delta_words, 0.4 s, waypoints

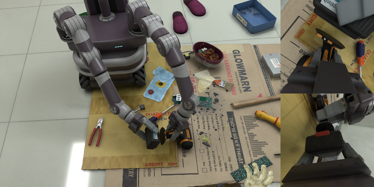R -50 1228 738, 74 31 -59, 41 -91 3, 80. L 38 1268 765, -42 89 -19, -44 -1 90, 38. Camera 1335, -7 77 63, 100 9 0

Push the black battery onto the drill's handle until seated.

R right 23 down 8 away 2 cw 1 close 10 L right 0 tipleft 1 close 10
